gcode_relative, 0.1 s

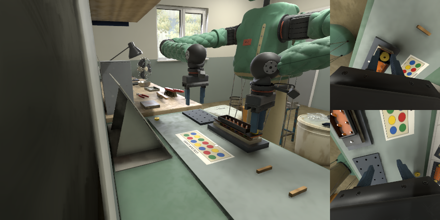R 775 129 990, 0 -1 -100, 98 -20 0, 64. L 737 410 946, 0 0 -100, 100 7 0, 31. Base. Camera 1299 707 1193, -50 -81 -30, -84 54 -3

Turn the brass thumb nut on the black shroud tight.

T2 G91 G1 X0.0 Y0.0 Z-2.6
